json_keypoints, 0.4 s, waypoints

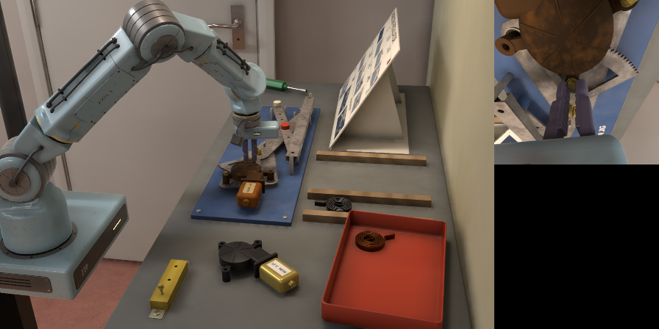R 474 328 53, 0 0 -100, -99 -17 0, 9. Base. Camera 769 -1006 727, -19 87 -46, 98 20 -4
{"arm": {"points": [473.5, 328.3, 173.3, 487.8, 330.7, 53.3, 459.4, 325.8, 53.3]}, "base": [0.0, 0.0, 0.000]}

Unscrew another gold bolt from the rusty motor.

{"arm": {"points": [472.7, 323.8, 173.4, 478.3, 332.2, 53.4, 467.4, 315.4, 53.4]}}
